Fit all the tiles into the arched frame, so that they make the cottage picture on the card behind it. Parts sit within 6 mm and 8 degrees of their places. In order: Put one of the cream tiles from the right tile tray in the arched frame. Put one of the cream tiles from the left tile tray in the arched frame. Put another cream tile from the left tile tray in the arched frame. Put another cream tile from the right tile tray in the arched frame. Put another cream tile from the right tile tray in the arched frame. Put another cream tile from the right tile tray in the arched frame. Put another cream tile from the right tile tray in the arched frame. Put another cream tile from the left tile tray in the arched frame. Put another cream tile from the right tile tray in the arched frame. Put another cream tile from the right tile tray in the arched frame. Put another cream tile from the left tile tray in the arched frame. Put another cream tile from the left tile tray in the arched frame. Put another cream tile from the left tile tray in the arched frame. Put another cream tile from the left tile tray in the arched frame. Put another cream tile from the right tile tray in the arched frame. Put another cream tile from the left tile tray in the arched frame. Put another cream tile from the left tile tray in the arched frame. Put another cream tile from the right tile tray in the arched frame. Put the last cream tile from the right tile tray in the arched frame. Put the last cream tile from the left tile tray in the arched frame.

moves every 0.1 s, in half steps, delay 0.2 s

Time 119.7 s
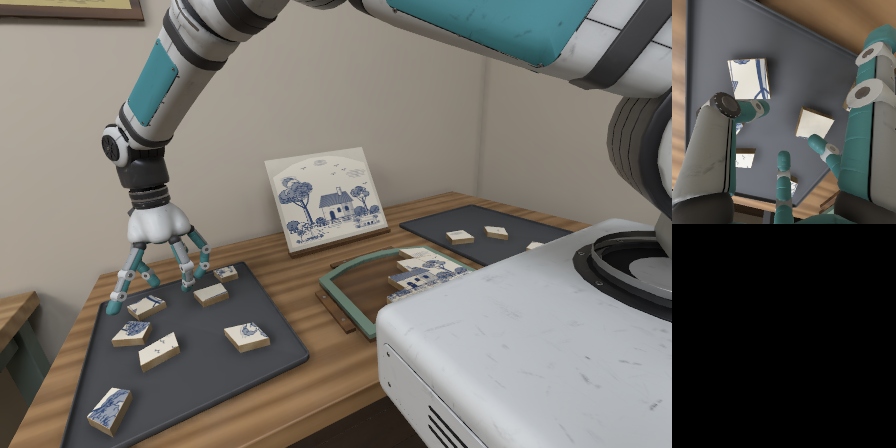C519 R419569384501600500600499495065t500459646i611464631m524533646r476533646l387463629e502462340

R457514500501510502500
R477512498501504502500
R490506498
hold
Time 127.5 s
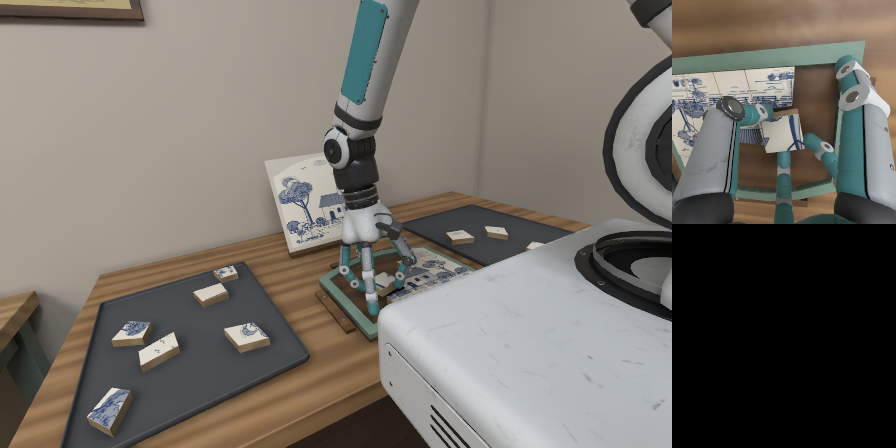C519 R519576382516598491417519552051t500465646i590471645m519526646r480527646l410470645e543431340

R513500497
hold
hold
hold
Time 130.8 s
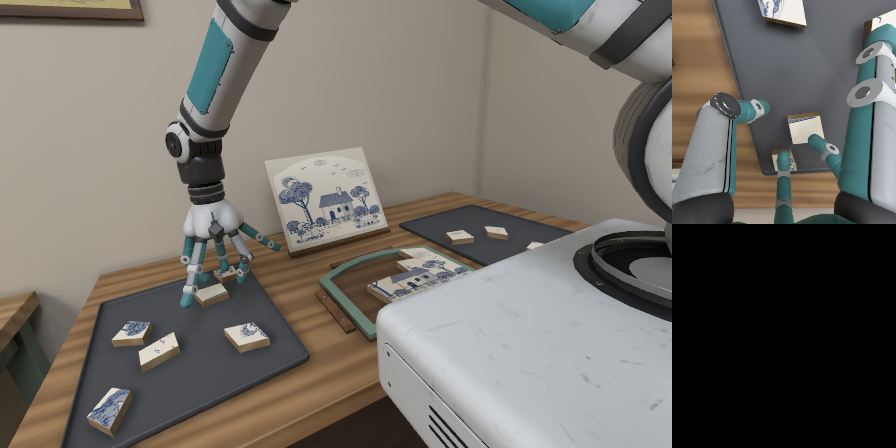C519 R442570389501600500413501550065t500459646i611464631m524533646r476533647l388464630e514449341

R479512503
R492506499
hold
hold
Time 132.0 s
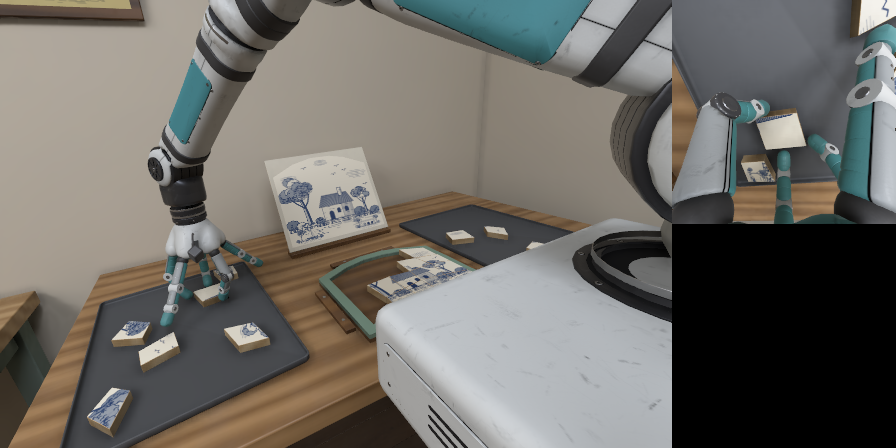C519 R433579390500600500413500549064t500460646i611464631m523532646r476532647l388464630e506460344

Rt500504500m497496500r503496500
Rt500504500
R502496499t500501500m499500500r501499500
Rt500503498i500500499m498498498r502497498l501501501
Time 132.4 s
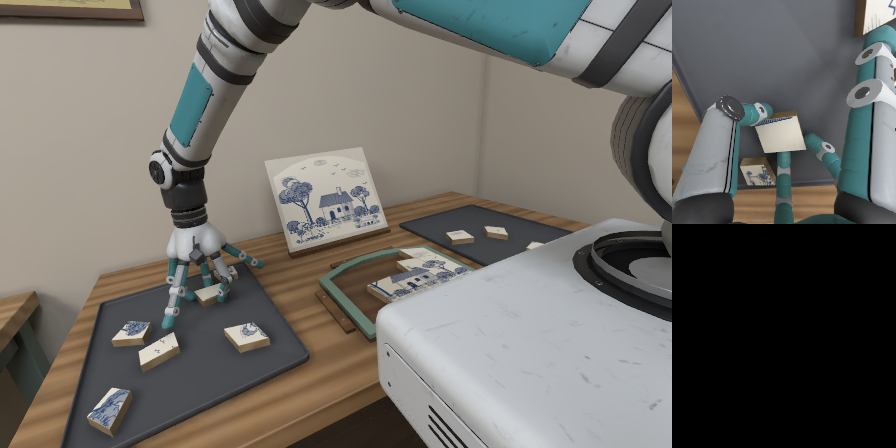C519 R433580390500600500413500549053t500465647i611464631m520528647r480528647l388463630e505461344

Rt500506498i496501503m497496498r504495498l505502504
R503494500i494502505l507502506
R503488500i494502505m497496499r504495498l506502505
R504478499i497501503l506502505
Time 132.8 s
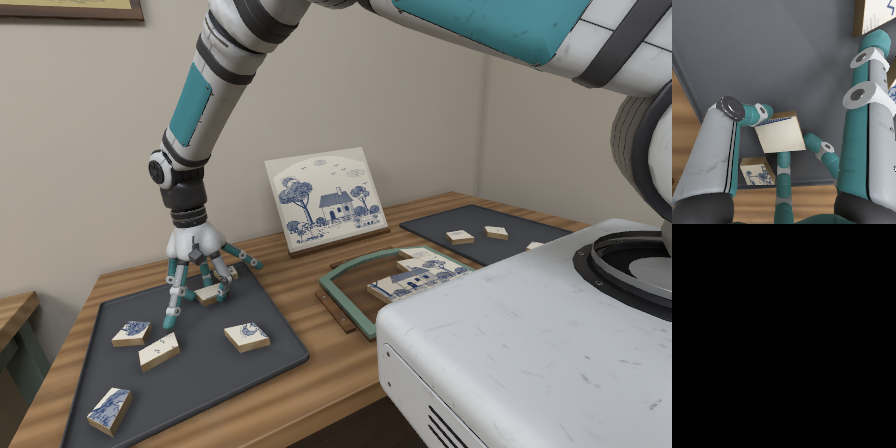C519 R433580390500600500413500549051t500466646i606465635m520527646r480527646l391465632e505461344

R507466499t500505498i498501501m497497499l506502505
R521456500500502500500l506502504
R542452503i497501502l505502504
R565458505500504500500i494502503m496498499
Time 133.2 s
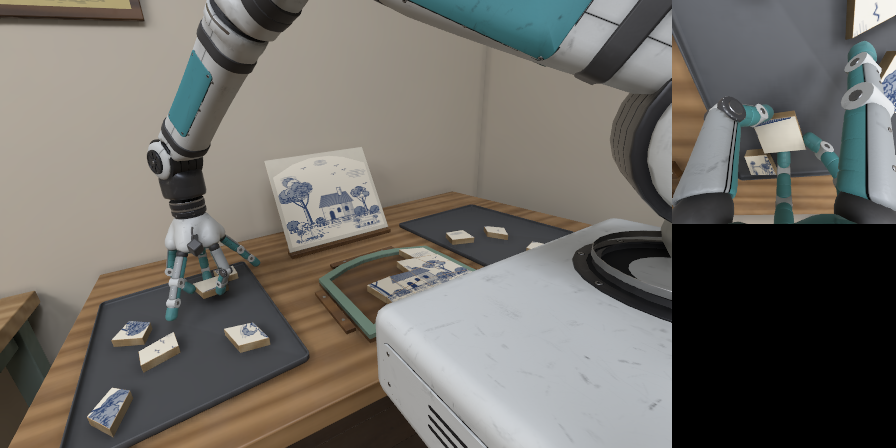C519 R434574390500600500413500549051t500466646i600467639m520526646r480527647l398467638e507458343

R586470505500506500500l503501502
R597482506500508500500i496501502l500500499
R599490508502508499500i495502503l499499499
R600496509500508497500i495502503l501500500
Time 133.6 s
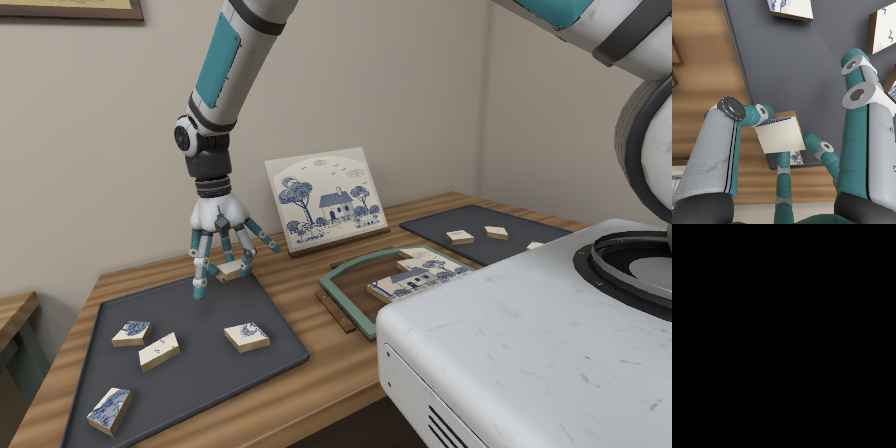C519 R449567391499600500415499552051t500466646i594469642m519526646r480527647l403469642e516447341

R602498508497508497500i496501502l505501503
R602498508496508495500l504502502
R600498509495508494500l504501502
R600498509494508492500
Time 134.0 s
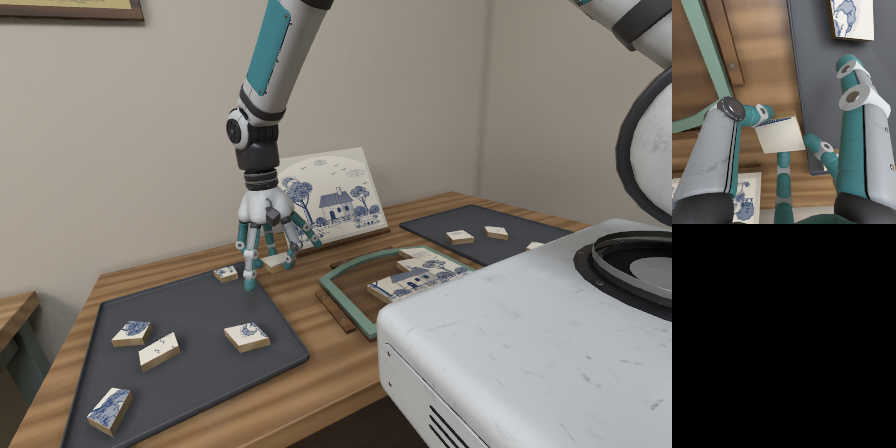C519 R471566394501600499418501558051t500466646i590471645m519526646r480527647l405469642e527439341

R600498509494508492500l503501502
R600500509494506492500
R600500509494506492500
R600502509495508491500
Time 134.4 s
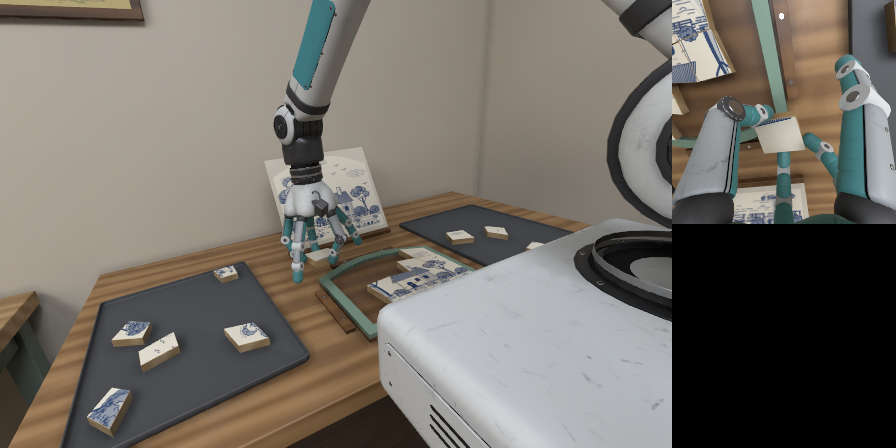C519 R493566396505600494422508562051t500466646i589471645m519526646r480527647l408470644e536435341

R600506509495508491500m496498499l499500499
R590512507495506494500
R575516504495506494500
R554518504498504494500r505495498l502500500
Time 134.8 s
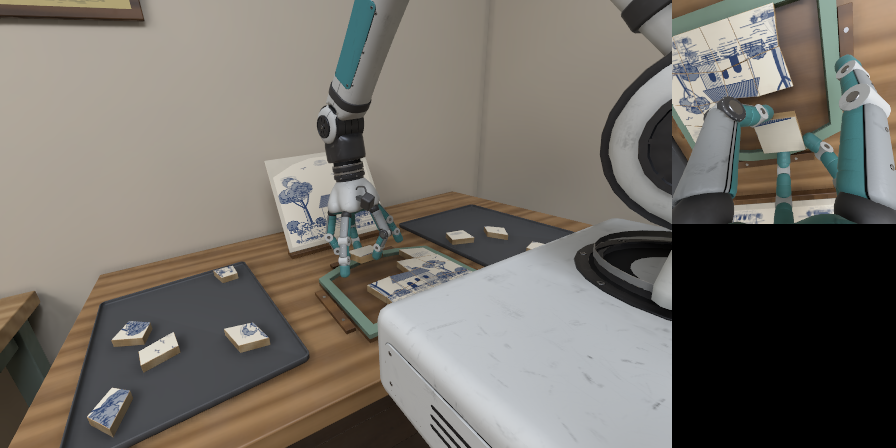C519 R515568398510599489426515566051t500466646i589471645m519526646r480527647l409470645e544432343

R531518502
R514512498
R506504498
hold
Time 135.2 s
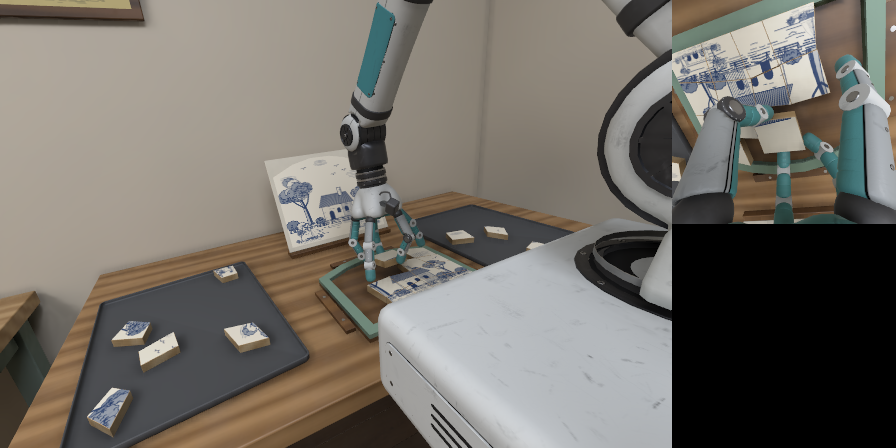C519 R525572399512598487428518567051t500466646i589471645m519526646r480527647l411471645e547433346

hold
R500504503502502499500
R500510506
R500514503
R502516499
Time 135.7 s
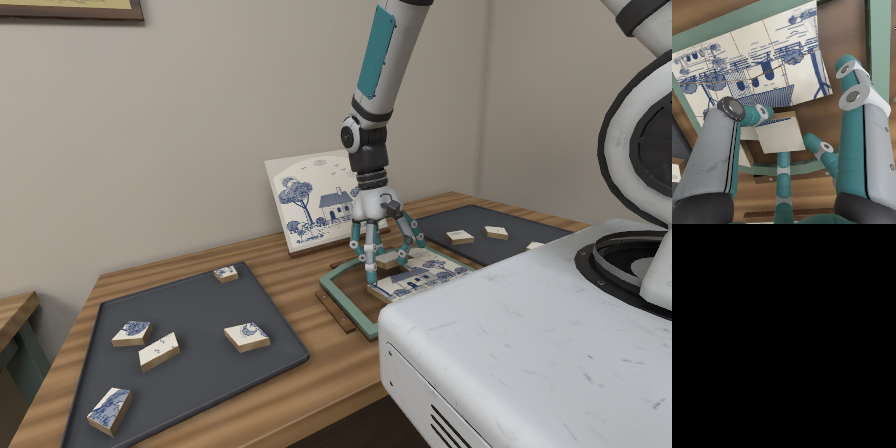C519 R525573399513598488428518568051t500466646i589471645m519526646r480527647l411471645e546434347

R502514499
R504508499
R509504495
R513500494
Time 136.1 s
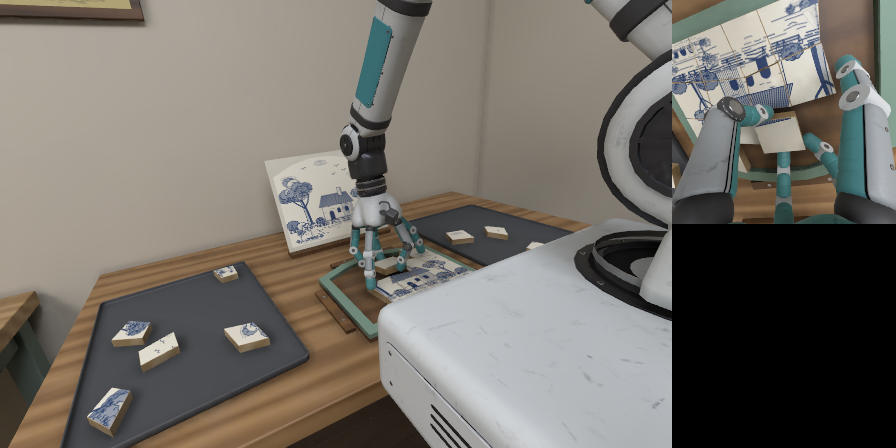C519 R524576399513598488429518568051t500466646i589471645m519526646r480527647l411471645e545436349

R510498497
Rt500504499r505494497l500501501
hold
hold
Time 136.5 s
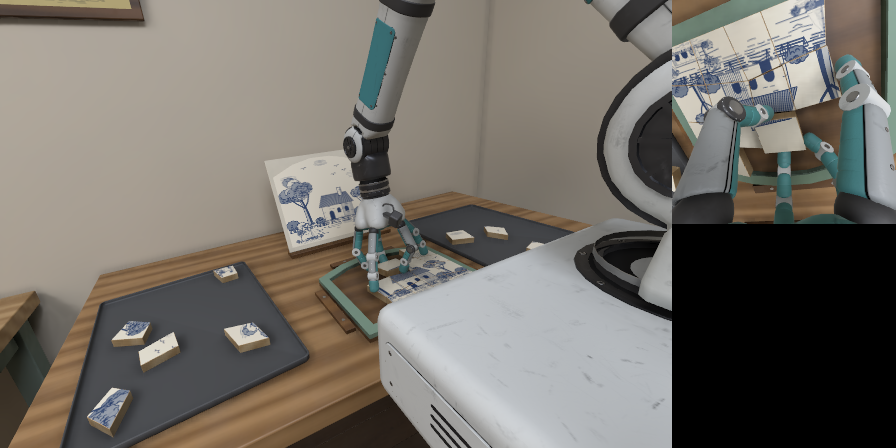C519 R526577399513598488429518568051t500467646i589471645m519527646r480528647l411471645e546435349

Rt500502499m498499499r503497499
Rt500500499m499500500r500500501l500499499
Rt500499500m500501500
Rm500501500r499500500
Rt500499500m500501500r499500499
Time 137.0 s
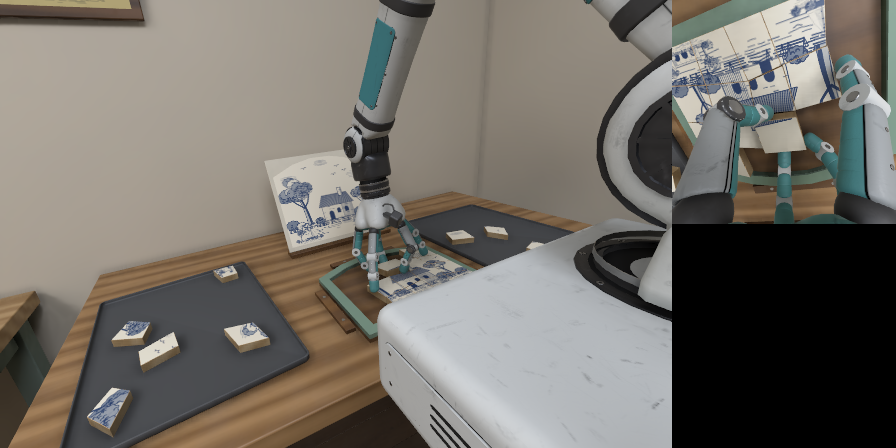C519 R526577399513598488429518568053t500466646i589471645m520528647r480529647l411471645e546435349

Rt500498500m500501500r499501499
Rt500497500m502503500r498503499
R502496499
R502492499i504499498l496499498
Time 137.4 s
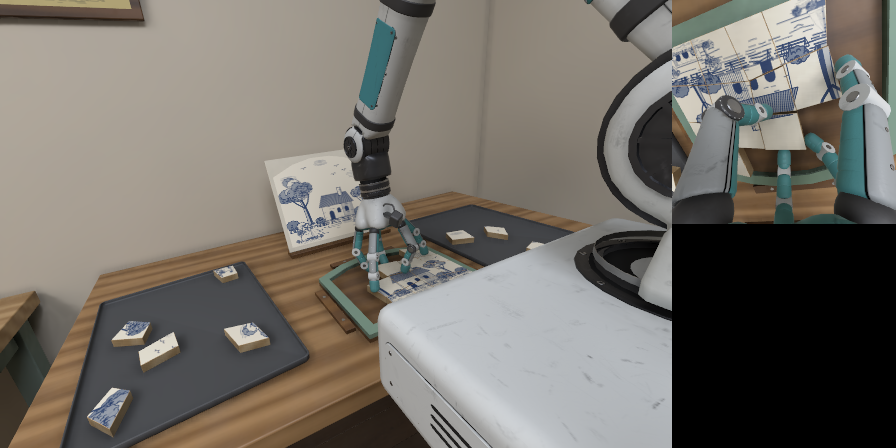C519 R526577399513598488429518568056t500464646i589471645m521529647r479530647l411470644e546435349

R502486499t500499500i513496492l489497494
R495474497501502502500t500499501i518494489l483495490
R484464493501506502500i515495490r500499501
R464464486503512500500i511497492r500499500l490497493
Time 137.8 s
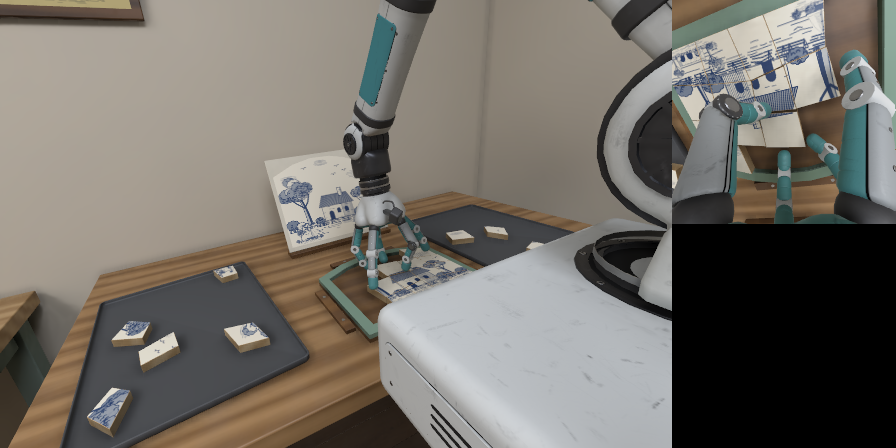C519 R526575399513598488429518568061t500462646i597468641m523531647r477532646l404469641e546435348

R443468483506520500500l492498494
R424478476507526502500i504499496l494498495
R410486472507528502500
R405494468505530503500i502499498
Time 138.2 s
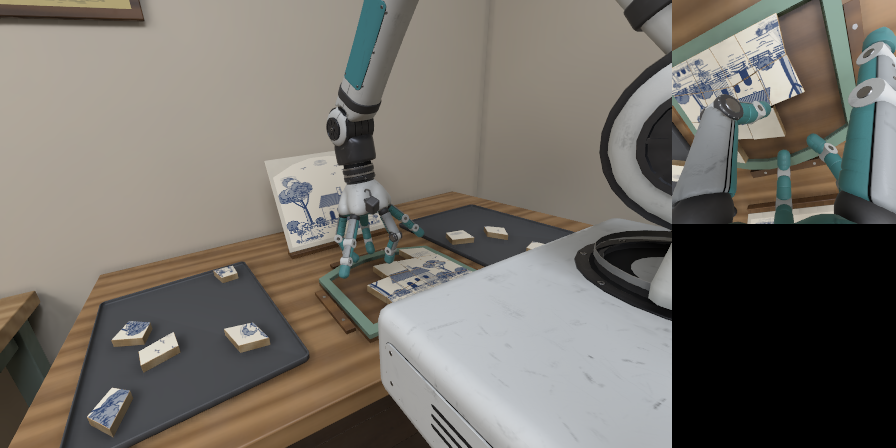C519 R516568396511599490437515576061t500461647i610465632m523531647r477531646l390464631e545432343

R405498468507532505500
R406498470507532505500
R406498470507530505500
R406498470507530505500
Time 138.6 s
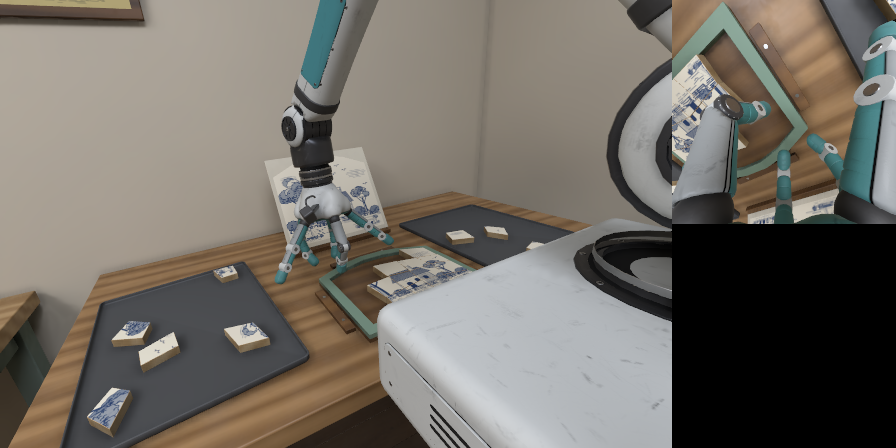C519 R494567389508599493457509590061t500461647i613463629m523531647r477531646l387463629e538432339

R406498470507532505500
R406498470505532506500
R405498468505532506500
R405498468504532505500
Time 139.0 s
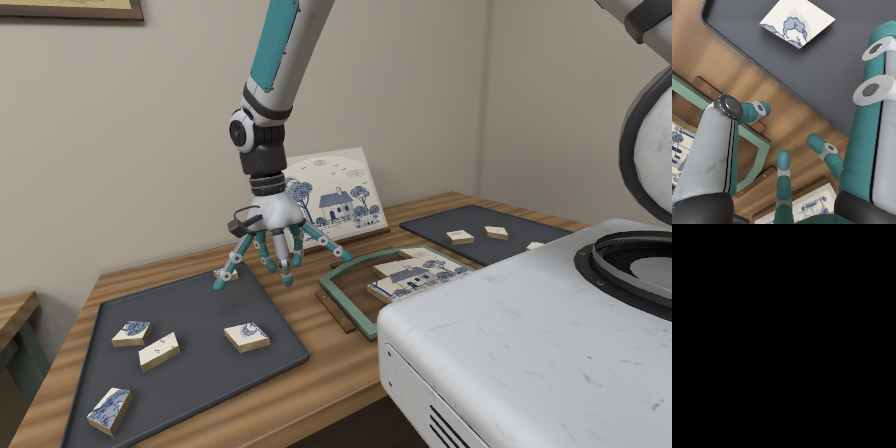C519 R472567382504600497479504598061t500461647i613463629m523531647r477531646l387463629e529435336

R406498470504530505500
R406498470502530506500
R406498470500532503500
R404500471500532500500
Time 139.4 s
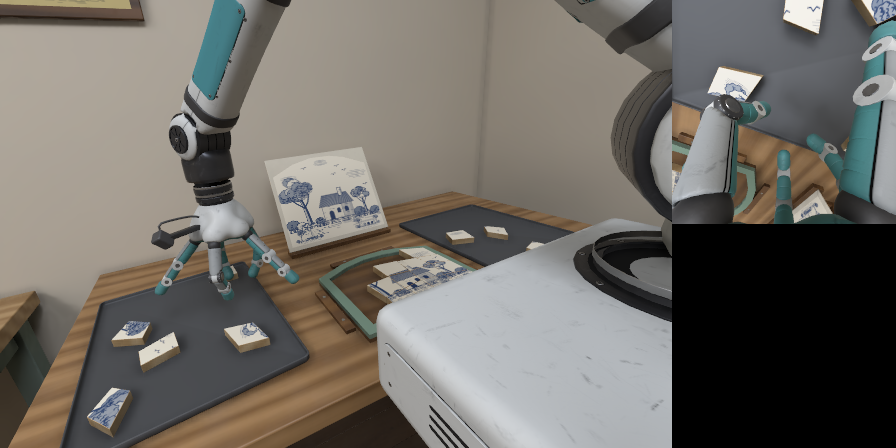C519 R451567376501600500503500600061t500461647i613463629m523531647r477531646l387463629e520440334

R404504471501530502500
R406508470500530503500
R412512470500530503500
R424516476501526502500
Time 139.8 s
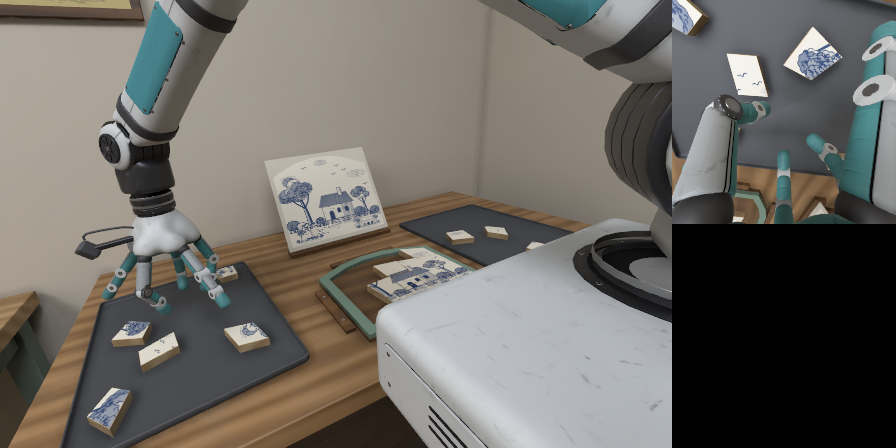C519 R429568369501600500527500596061t500461647i613463629m523531647r477531646l387463629e508449332

R439518481501520502500
R461516486498512501500
R479512491498508501500
hold
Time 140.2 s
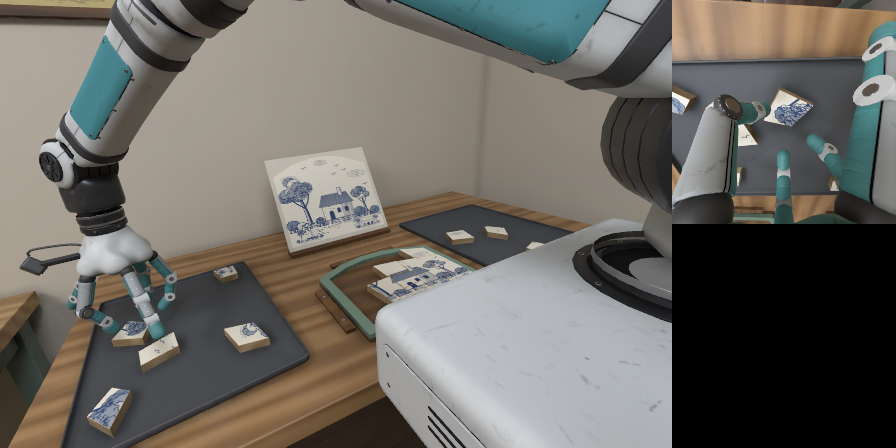C519 R412573364501600500544500590061t500461647i613463629m523531647r477531646l387463629e497463331

R499500498
hold
hold
R502508499
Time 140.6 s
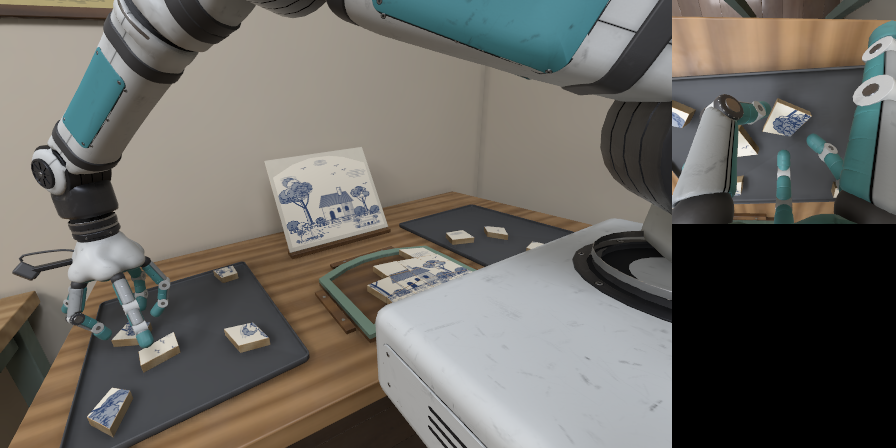C519 R411574363501600500546500589061t500461647i613463629m523531647r477531646l387463629e496465331

R499520498501498502500
R499524498
R502518499t500502500m499498500r501499500
R503512500t500506500m497495500r503497500
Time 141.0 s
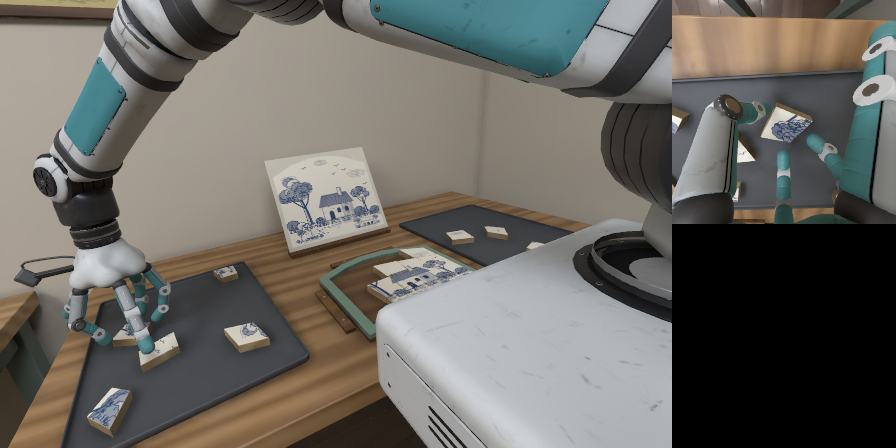C519 R410577363500600500545500589061t500461647i613463629m523531647r477531646l387463629e495466331

R503506500
Rt500506500m497496500r503496501
R502498499t500504500m497496500r502496501
Rt500501500m499499500r503496500
